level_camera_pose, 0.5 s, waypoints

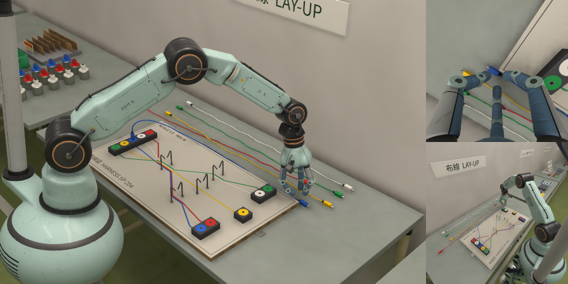R 250 1005 1355, 15 98 -15, -66 21 72, 25, tips 0 -21 146, 18 10 146, -18 11 147. Base. Camera 1044, 0 52 85, 100 1 0
R562751589515598485434521572025t500500500i500500500m500500500 B500500500

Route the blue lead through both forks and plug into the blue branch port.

R561753591502600499433502574025i500499500m500499500
